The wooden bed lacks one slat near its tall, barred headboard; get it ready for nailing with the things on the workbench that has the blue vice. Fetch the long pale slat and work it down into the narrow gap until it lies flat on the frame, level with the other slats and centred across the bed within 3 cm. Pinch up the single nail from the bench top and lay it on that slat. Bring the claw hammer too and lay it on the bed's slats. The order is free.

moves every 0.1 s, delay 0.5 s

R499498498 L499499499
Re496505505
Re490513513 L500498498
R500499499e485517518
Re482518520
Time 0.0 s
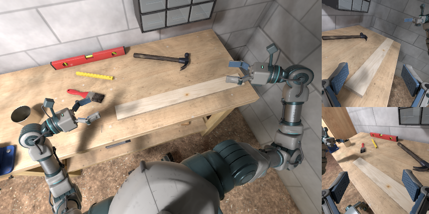C564 R568614348409525532538524589096e627656274 L437633318579515559560472425096e404684234 E475564

Re481516521
Re480515522
Re480514523
Re481512522
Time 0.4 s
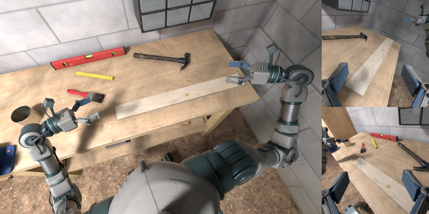C564 R568614348409525532538524589096e625659277 L438633318579515559560472425096e404684234 E475564

R499498499
hold
hold
hold
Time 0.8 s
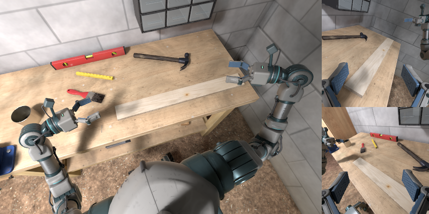C564 R568614348409525532538524589096e617666285 L438633318579515559561472425096e404684234 E475564

R500493498e499495500 L499493499e488488492
R500484498e500486499 L499484499e476473483
R499476497501500500500e502478498 L499477497501500500500e473463482
R499473497e504475498 L500474497e476462485
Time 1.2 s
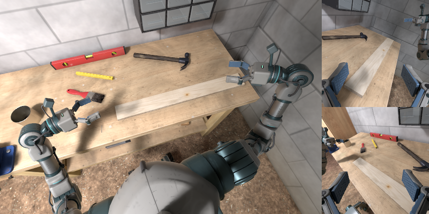C564 R568614348409525532538524589096e612669291 L438633318579515559560472425096e404684234 E475564

R499474499e504475499 L500474498e478462488
R500477500e503477498 L499478499e481464489
R500484499e500482496 L499485499e486468488
Re498490496 Le488476489
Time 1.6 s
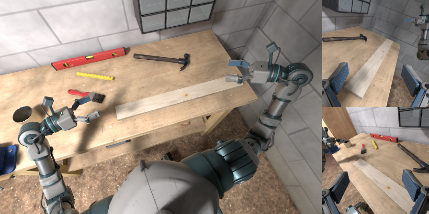C564 R568613349409525532538524589096e611670292 L437632319580515559560473425096e399682232 E475564

hold
R499499499 L499499499
L499498500500500500500
hold
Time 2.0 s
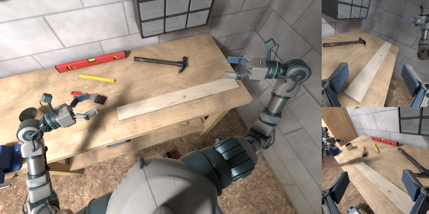C564 R566612352409525532538524590096e612668294 L436631322579515559561473425096e388674229 E475564

R499497498 L501498498
R496497500500499499500 L505500500500501501500
R492497502500499498500 L511503503500502502500
R487497506501498497500 L521507508500503504500
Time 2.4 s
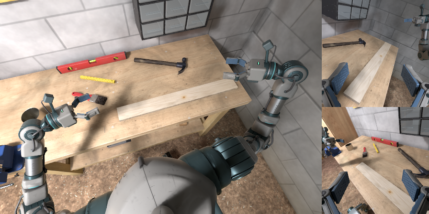C564 R566614352409525532538524589096e611669293 L436633322579515559561473425096e385671226 E475564

R481495509502496495500 L530511512500504506500
R476494512502495494500 L538514515499505508500
R473494514502495493500 L544516517499505509500
R471494515503494493500 L546516518500506509500
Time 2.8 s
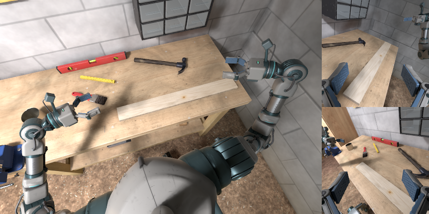C564 R565614353409526531537524590096e612668294 L437633323580516558560473425096e385671227 E475564

R471494514503494494500 L546516518500506509500e521501539
R471494514503495494500 L546516518499506509500e524499539
R470493514503495494500 L547517518499506509500e524497539
R470493514503494493500 L546517518500506510500e525495538
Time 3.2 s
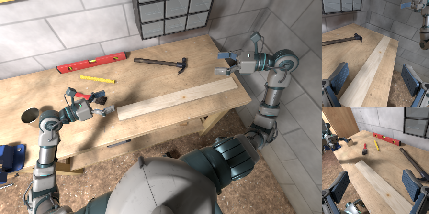C564 R556612358409532526533519592096e614662299 L451639329582524552557478421096e387671236 E475564

R470493514503494493500 L545517518500506510500
R472493513503495494500 L544515518499506509500
R474494513503496495500e490476523 L543515517499505508500
R474494514503495494500e474495533 L543515517500505509500
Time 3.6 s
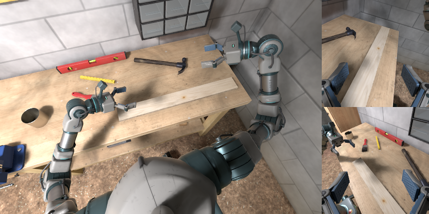C564 R544611365411541520527513596096e617650307 L472647337582535544552485416096e395671252 E475564

R471493514503494494500 L545516518500506509500
R472493513503495494500 L546516518500506509500
R476494511502496495500 L546516518500506509500
R482494507502497496500 L545517517500505509500
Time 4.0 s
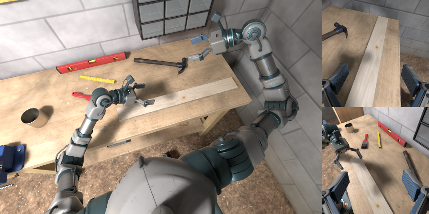C564 R532609371414549514519507598096e620632314 L491655346581547536545490411096e406668267 E475564

R488495503502498497500 L543518516500505509500
R494497500 L536519513500505508500
L527520510500503506500
R499498498 L516517505500501503500e524498504
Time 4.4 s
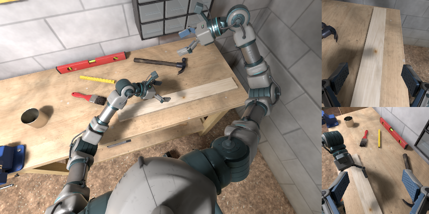C564 R520608378418557508512502599096e607630328 L511663354577558528538496407096e420663280 E475564

L507512501
L501506499500500500500
L499501499
hold
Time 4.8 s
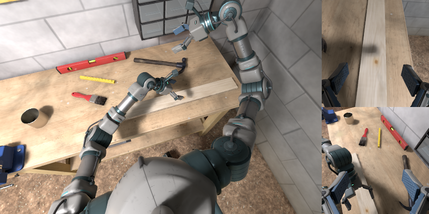C564 R516607380420559507509500600096e600629334 L527672361571567522530499405096e436655290 E475564

hold
hold
hold
hold
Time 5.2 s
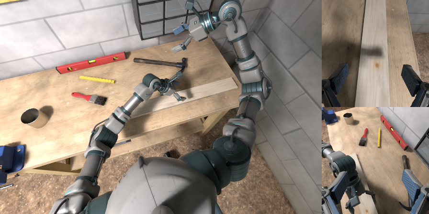C564 R516607380420559507509500600096e599629334 L530677362570569521529499404096e442656290 E475564

R499497497 L499496497
hold
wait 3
L500498498e495490505
Le487480510
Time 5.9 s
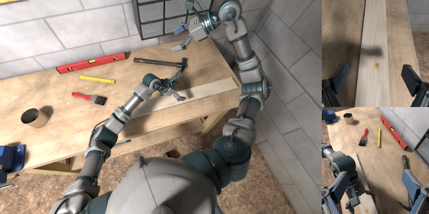C564 R516607379420559507509500600096e599629334 L530677362570568521529499404096e442656290 E475564

L499498498e485474512
Le488473511
Le491472510
R500498498 Le494476508
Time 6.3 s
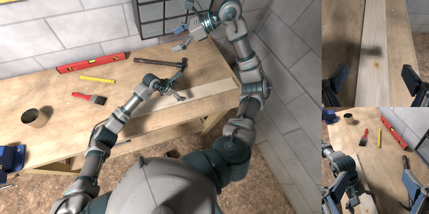C564 R516606379420559507509500600096e599629334 L531677362570568521529499404096e440654291 E475564

hold
hold
L500498498
hold
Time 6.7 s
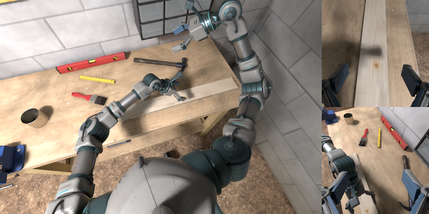C564 R516606379420559507509500600096e600629334 L531677362570568521530499405096e435646294 E475564

hold
L500502499
L500506499
L501513500501500500500
L501518501
L501521501
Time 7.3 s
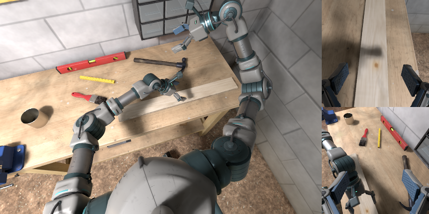C564 R516606379420559507509500600096e600629334 L530677362570568521530499405096e432640296 E475564

L501522501
L501520500
L500516499
L499511498
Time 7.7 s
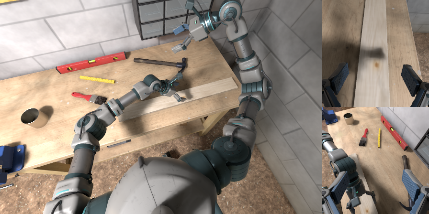C564 R516606379420559507509500600096e600629334 L531680362570568521530500404096e434642296 E475564

L499508499
L499506499
L500503498
hold
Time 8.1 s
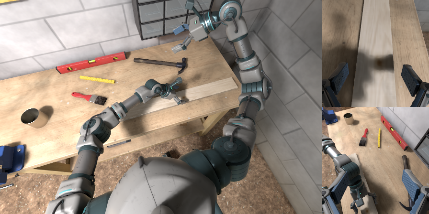C564 R516606379420559507509500600096e600629334 L532690363570568522530500404096e437646294 E475564

hold
hold
L499498499500500500460
L499498499500500500460
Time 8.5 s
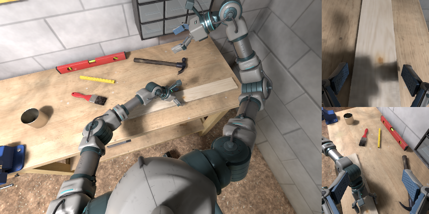C564 R516606379420559507509500600096e600629334 L532695363570568522529500404096e438649294 E475564

L499498498501500500460
L499498498501500500460
L499498498500500500490
L499498498500500500490
L500498498501500500490
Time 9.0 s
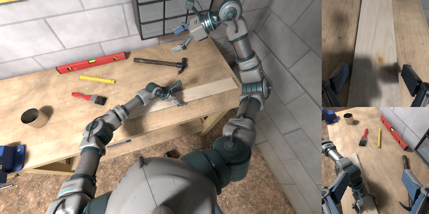C564 R516606379420559507509500600096e600629334 L532695363570568522530500404096e438649293 E475564

hold
hold
hold
hold
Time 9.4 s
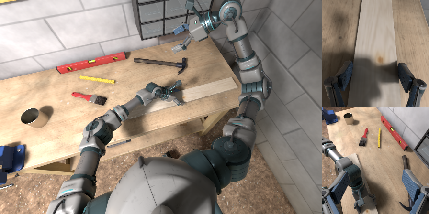C564 R516606379420559507509500600096e600629334 L531695363570568522530500404083e438649293 E475564

L499496498
L499493498
L499486499
L499477498
L497468496
L493462495
L485463493
L476467490
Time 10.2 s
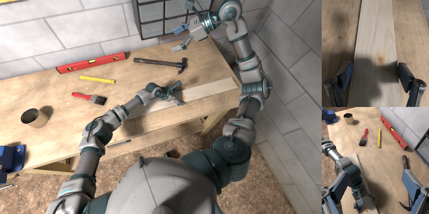C564 R516606379420559507509500600096e599629334 L531695363570568522530501405083e438649293 E475564

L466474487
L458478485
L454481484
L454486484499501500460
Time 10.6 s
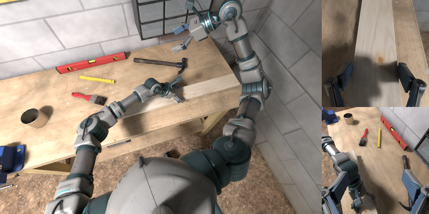C564 R516606379420559507509500600096e599629334 L530683362569569522530501405083e433643295 E475564

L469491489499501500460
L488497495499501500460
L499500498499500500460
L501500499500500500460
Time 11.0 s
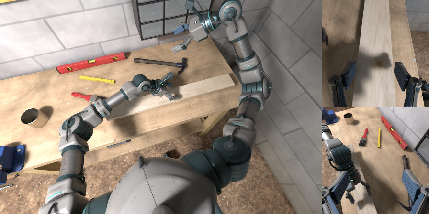C564 R516606379420559507509500600096e599629334 L515671357570568523530501405073e414638291 E475564

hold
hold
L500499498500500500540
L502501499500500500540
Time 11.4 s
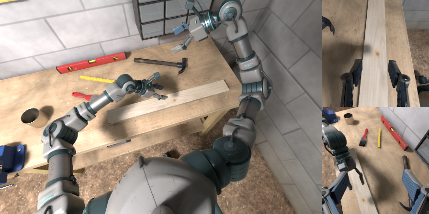C564 R516606379420559507509500600096e601629334 L505668354570568522529500404041e408638289 E475564

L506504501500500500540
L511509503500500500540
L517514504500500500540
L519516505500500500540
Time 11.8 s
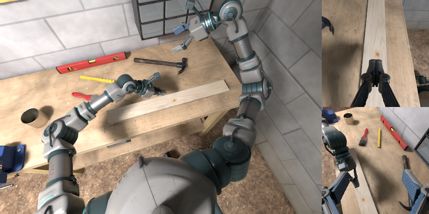C564 R516606379420559507509500600096e600629334 L505668354570568522529500404000e408638288 E475564

L518514505500500500530
L513510504
L508506502
L503502500
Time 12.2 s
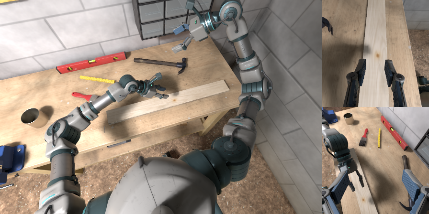C564 R516606379420559507509500600096e600629334 L508671356570568522529500404047e411639290 E475564

hold
hold
L500501498
L501506498
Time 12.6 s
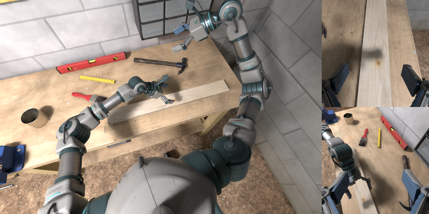C564 R516606379420559507509500600096e600629334 L515677358570568521529500404096e418642292 E475564

L501512498
L502516498
L502519498
L501519498
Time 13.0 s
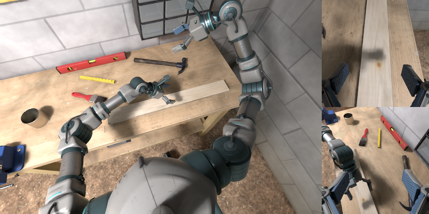C564 R516606379420559507509500600096e600629334 L516679359570568521529500404096e419642292 E475564

L500516498
L500513499
L500511499
L499509498
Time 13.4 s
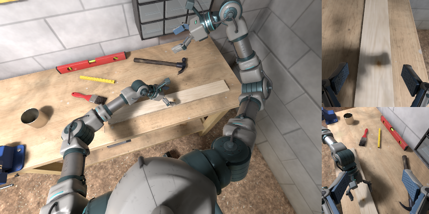C564 R516606379420559507509500600096e600629334 L517685358570568521529500404096e420645291 E475564

L499505499
L499502499
hold
hold
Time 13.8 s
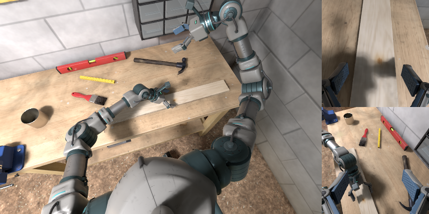C564 R516606379420559507509500600096e600629334 L517692358570568521529500404096e422649290 E475564

L500498498500500500460
L499498499500500500460
L499498499500500500460
L500498498500500500460
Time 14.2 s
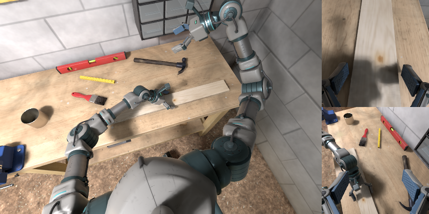C564 R516606379420559507509500600096e600629334 L517695358570568521529500404096e423650289 E475564

L500498498501500500490
L500498498501500500490
L500498499500500500490
hold
hold
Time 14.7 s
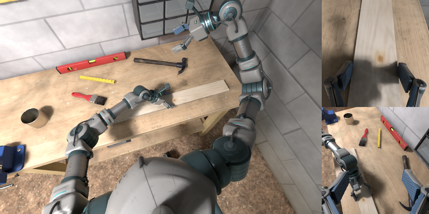C564 R516606379420559507509500600096e600629334 L517695358570568521529500404083e423650289 E475564

L499498498
hold
hold
hold
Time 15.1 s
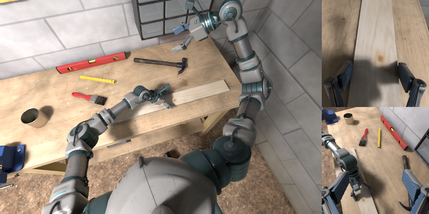C564 R516606379420559507509500600096e600629334 L517695358570568521529500404083e423650289 E475564

L499496498
L500494498
L500486499
L499478498
L497469497
L495463496
L487462494
L479466491
